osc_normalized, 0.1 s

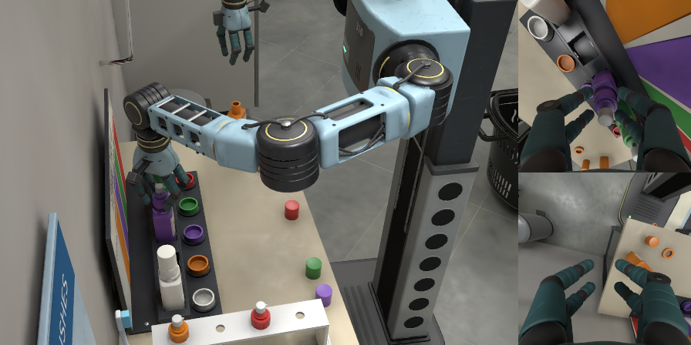R 336 -294 999, 0 0 -100, -32 95 0, 28, tips 19 -22 131, 19 22 131, -19 22 131, -19 -22 131. L 533 144 941, 0 1 -100, 87 -50 0, 31, tips 19 24 131, 19 -23 131, -19 -23 131, -19 23 131. Base. Camera 460 1059 1789, -10 -75 -66, -99 13 0

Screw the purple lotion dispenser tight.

[0.000, 0.000, 0.000, 0.000, 0.000, 0.000, 0.51, 0.000, 0.000, 0.000, 0.000, 0.000, 0.000, 0.000, 0.000, 0.000, 0.000, 0.000, 0.000, 0.000, 0.000, 0.000, -0.001, 0.004, 0.326, 0.46, 0.001, -0.008, -0.001, 0.000, 0.008, -0.001, 0.000, 0.006, -0.002, 0.000, -0.012, -0.001, 0.000, 0.000, 0.000]
